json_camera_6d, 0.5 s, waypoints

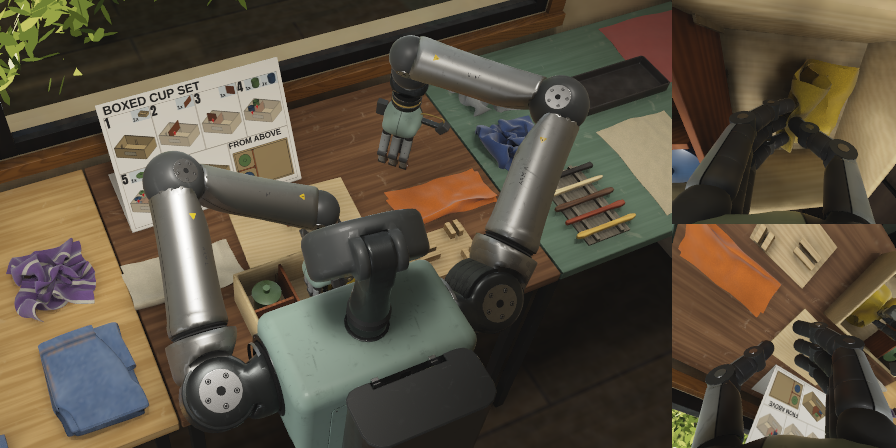R 131 -150 1805, -5 62 78, -36 72 -60, 22, tips 0 -21 145, 23 19 147, 0 19 146, -23 19 147. L -16 146 1797, 4 58 81, 90 -37 22, 0, tips 0 14 144, 23 2 146, 0 -4 147, -23 1 145. Base. Camera 1554, 5 -62 -78
{"right": {"position": [0.131, -0.150, 1.805], "rotation": [0.932, 0.312, -0.183, -0.358, 0.719, -0.596], "gripper": 0.022, "thumb": [0.000, -0.021, 0.145], "index": [0.023, 0.019, 0.147], "middle": [0.000, 0.019, 0.146], "ring": [-0.023, 0.019, 0.147]}, "left": {"position": [-0.016, 0.146, 1.797], "rotation": [-0.429, -0.723, 0.541, 0.902, -0.372, 0.218], "gripper": 0.000, "thumb": [0.000, 0.014, 0.144], "index": [0.023, 0.002, 0.146], "middle": [0.000, -0.004, 0.147], "ring": [-0.023, 0.001, 0.145]}, "base": [0.000, 0.000, 0.000]}

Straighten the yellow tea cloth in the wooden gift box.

{"right": {"position": [0.131, -0.150, 1.805], "rotation": [0.932, 0.312, -0.183, -0.358, 0.719, -0.596], "gripper": 0.022, "thumb": [0.000, -0.021, 0.145], "index": [0.023, 0.019, 0.147], "middle": [0.000, 0.019, 0.146], "ring": [-0.023, 0.018, 0.147]}, "left": {"position": [-0.021, 0.152, 1.802], "rotation": [-0.429, -0.724, 0.541, 0.902, -0.372, 0.218], "gripper": 0.000, "thumb": [0.000, 0.011, 0.142], "index": [0.023, 0.004, 0.145], "middle": [0.000, 0.001, 0.146], "ring": [-0.023, 0.000, 0.145]}, "base": [0.000, 0.000, 0.000]}
